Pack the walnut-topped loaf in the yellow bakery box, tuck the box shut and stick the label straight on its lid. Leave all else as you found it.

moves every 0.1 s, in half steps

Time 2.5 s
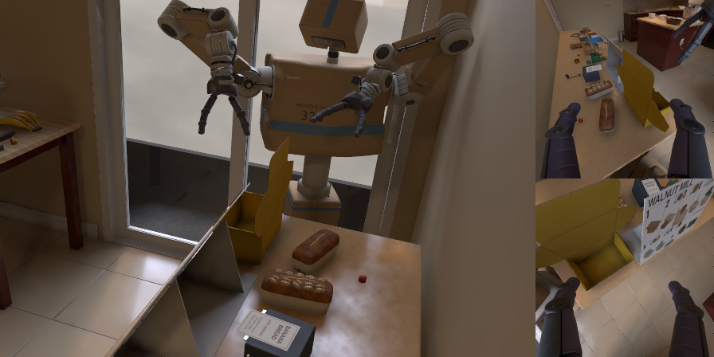C525 R479609563513589456420483442126t500426646i500574647e435549636 L557606579441546434426500567126t500575646i500426647e640539614

R502496504 L502498504
R502492504 L502492504e503506488
R502478502e509470507 L502478504e505510471
R502462502e513448513 L502464502e505504463
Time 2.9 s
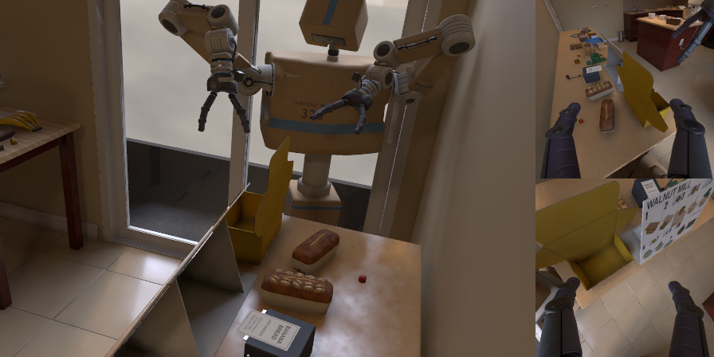C525 R479606563513589456420483442126t500426646i500574647e435546637 L557603579441546434426500567126t500575646i500426647e641540611

R502450504e513442513 L502452502e505496465
R502446504e511444511 L502448504e504490474
R502448502e511446509 L502448504e502486478
R502458502e506452503 L502458502e498484480
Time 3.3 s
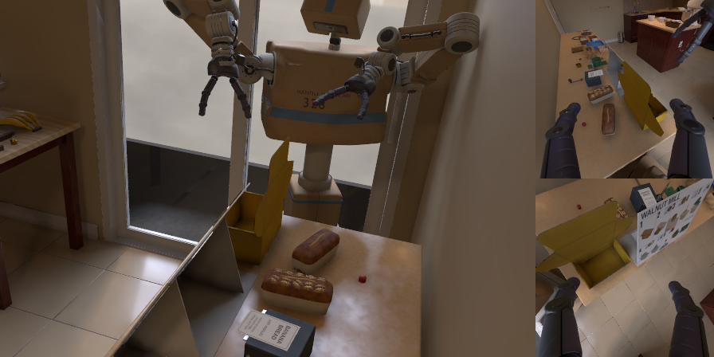C525 R479596563513589456420483442126t500426646i500574647e438534640 L558592579441546434426500567126t500575646i500426647e642538606

R502458502e506452503 L500458502e496486478
R502464504e504454504 L500462504e492490477
R502476504e502464500 L502478504e488498477
Re502482498 Le492506483
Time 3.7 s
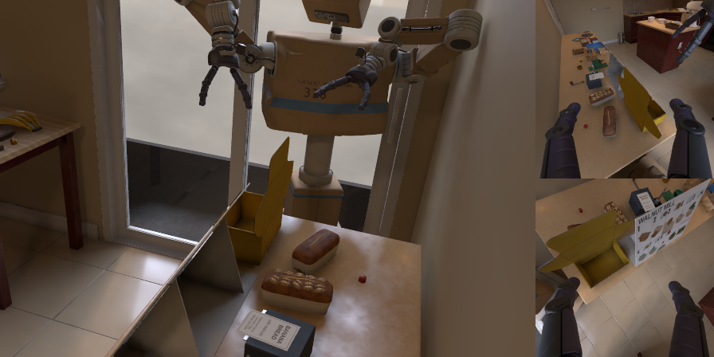C525 R479590563513589456420483442126t500426646i500574647e439524641 L557586579441546434426500567126t500575646i500426647e641535601

hold
hold
hold
hold
B500500498
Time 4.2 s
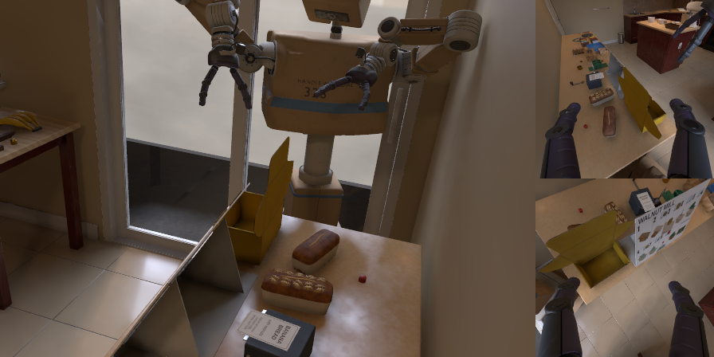C525 R479590563513589456420483442126t500426646i500574647e439524641 L557586579441546434426500567126t500575646i500426647e640536600

B500500492
B501500483
B501500474
B501500465
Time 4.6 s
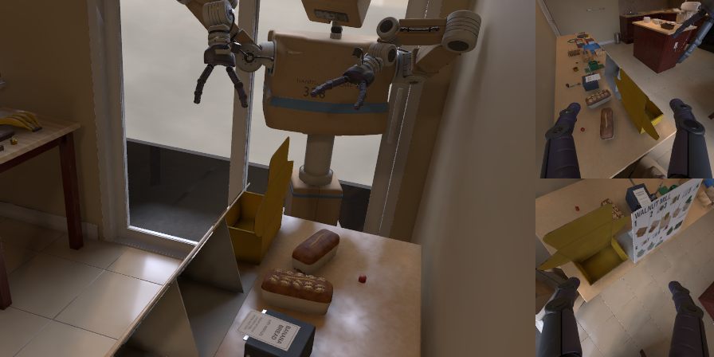C525 R475590567511589455418483446126t500426646i500574647e438524647 L554586579438546437429500570126t500575646i500426647e637536596

B501500456
B502500449
B502500442
B502500435
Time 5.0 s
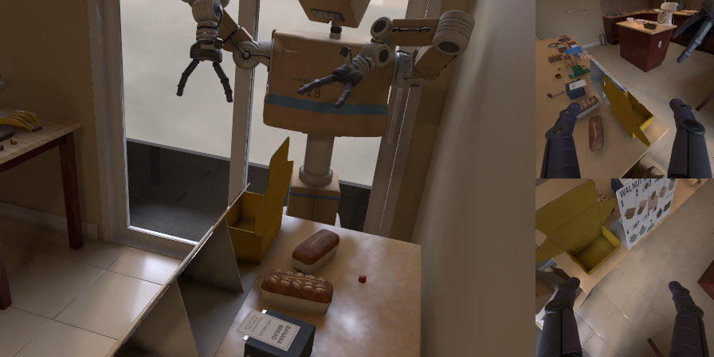C525 R462590580504589454410483459126t500426646i500574647e438524665 L542586580429546447440500580126t500575646i500426647e627536585

B502499430
B502499426
B502500423
B503500421
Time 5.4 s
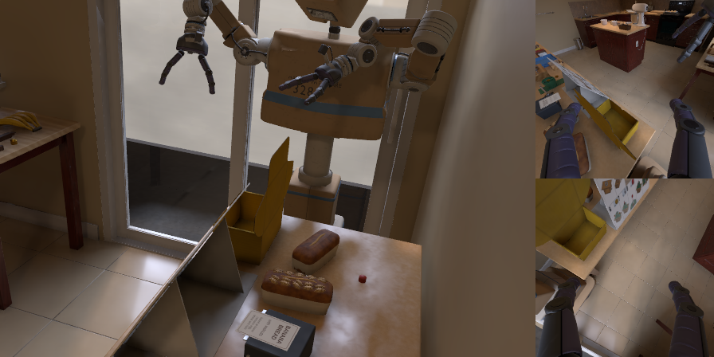C525 R446590603494589454404483480126t500426646i500574647e442524691 L524586586419546464460500591126t500575646i500426647e609536571

B503500419
B502500420
B502500421
B502499424
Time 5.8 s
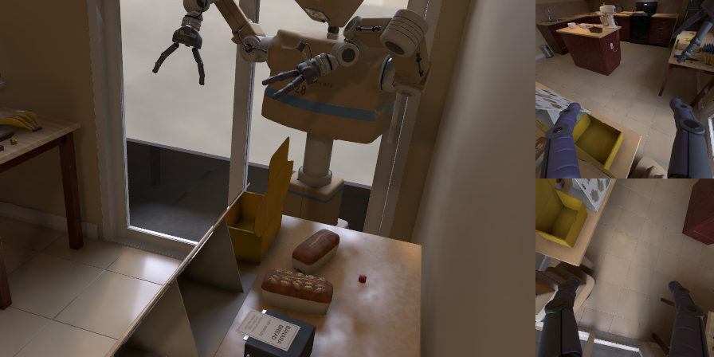C525 R436590632483589457402483504126t500426646i500574647e454524718 L508586595413546485484500599126t500575646i500426647e586536560

B502499427
B503500429
B502500433
B502500440
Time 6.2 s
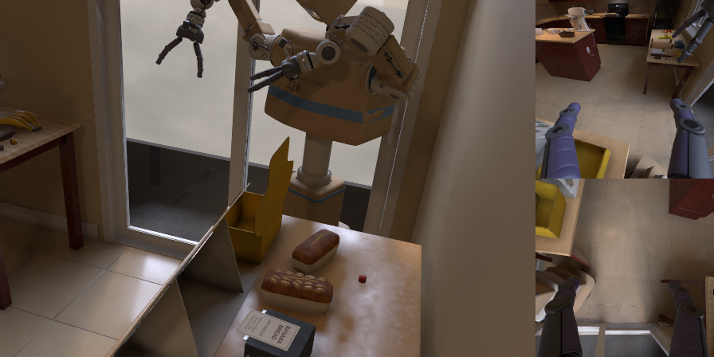C525 R433590658474589462405483525126t500426646i500574647e469524738 L495586607411546504505500600126t500575646i500426647e564536556

B502500447
B501500454
B501500463
B501500471
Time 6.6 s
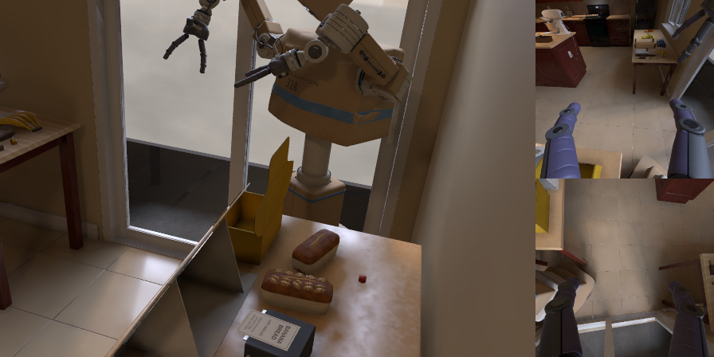C525 R435590676469589466409483539126t500426646i500574647e481524750 L488586617413546517519500598126t500575646i500426647e549536556

B501500480
B500500489
hold
hold
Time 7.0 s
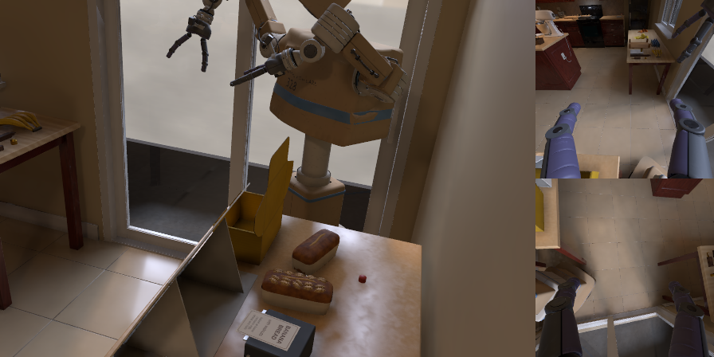C525 R435590681467589467411483542126t500426646i500574647e485524753 L487586619414546521523500597126t500575646i500426647e545536557

hold
hold
hold
R502498502498504500500
R499500508494512497500
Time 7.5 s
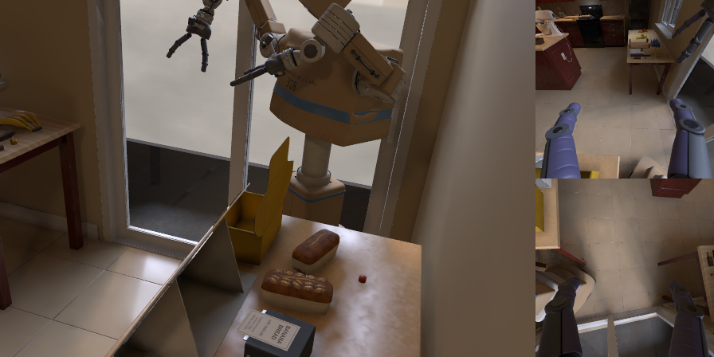C525 R435590681467589467412483544126t500426646i500574647e485524753 L487586619414546521523500597126t500575646i500426647e545536557

R493502517487524491500
R488508525481538488500
R485514531474552482500e497534532
R485524535470562475500e495544537
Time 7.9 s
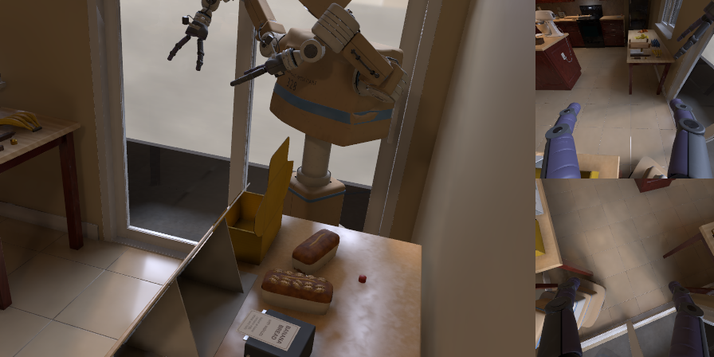C525 R432592686466587464426499567126t500426646i500574647e484530759 L487586619414546521523500597126t500575646i500426647e545536557

R487534535465570469500e491556539
R489544529463576463500
R494556521460580457500
R503564510462580451500e474582526
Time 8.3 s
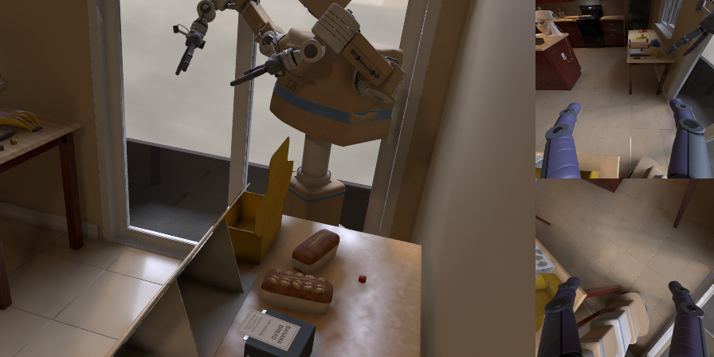C525 R429602692469585457477537590126t500426646i500574647e482545768 L487586619414546521523500597126t500575646i500426647e545536557

R511574493461582445500e465592517
R518578476465580441500e458592504
R525578462470574438500e451592490
R534574449477568440500e446586477
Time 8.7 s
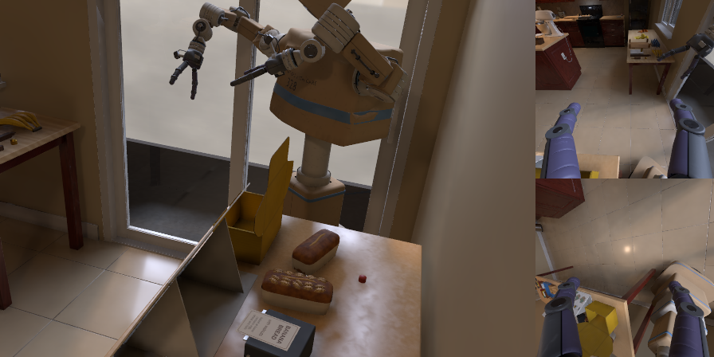C525 R432620688479584450549553569126t500426646i500574647e473565769 L487586619414546521523500597126t500575646i500426647e545536556

R541568440485562441500e443576463
R545560436491556445500e442566453
R545550436498550452500e443552445
R543540442502544460500e449536442
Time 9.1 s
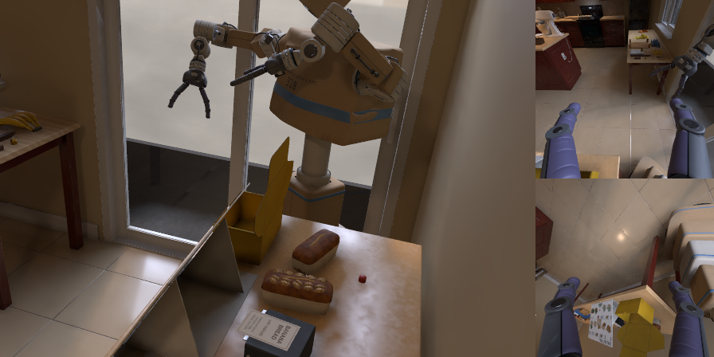C525 R441634674493586449589528535126t500426646i500574647e461579760 L487586619414546521523500597126t500575646i500426647e545535557

R541534446505540465500e452530438
R538526454508534473500e458520439
R531520465510528479500e465508445
R526516472509524485500e472504452
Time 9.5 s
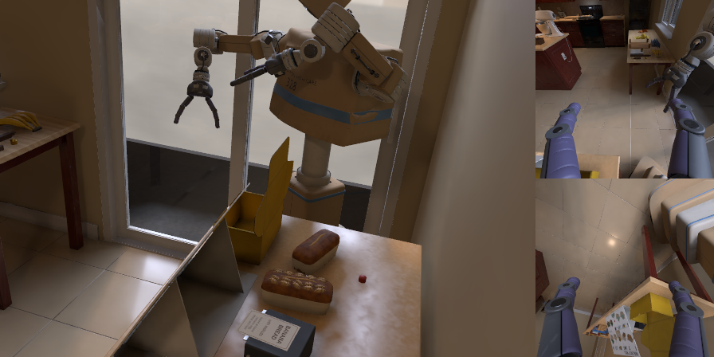C525 R449641664499589455599506511126t500426646i500574647e452583747 L487586619414546521523500597126t500575646i500426647e545535557

R520512478507520489500e478500460
R515506487505514493500
R509500493504508496500
R508500497
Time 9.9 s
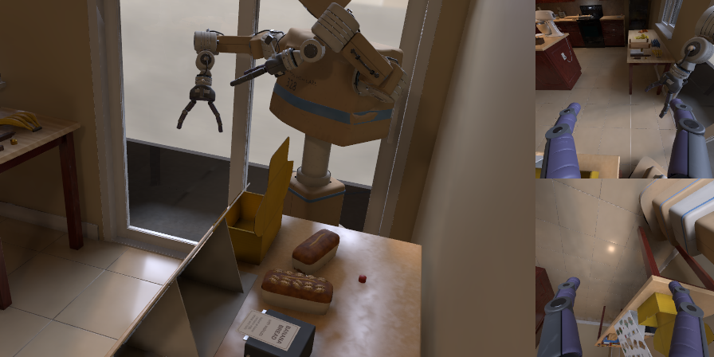C525 R451643661500591459600500500126t500426646i500574647e449584741 L487586619414546521523500597126t500575646i500426647e545535557

hold
hold
R502496500
Rt500503500i500497500 L504498498t500497500i500504500
Rt500512500i500488500 L504492482506496497500t500488500i500512500e520502474
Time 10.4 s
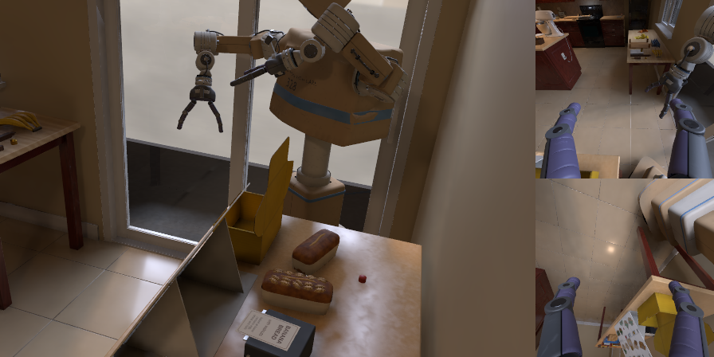C525 R451644661500591459600500499126t500426646i500573647e448584740 L487586619414546521523500597126t500574646i500427647e545536557

L506482459513490493500t500488500i500512500e544500450
Rt500510500i500489500 L506472433523484488500t500490500i500511500e574500427
Rt500507499i500490499 L507466415529480483500t500493500i500504500e591512416
Rt500506500i500489500 L506462405533478483500i500504500e589530420
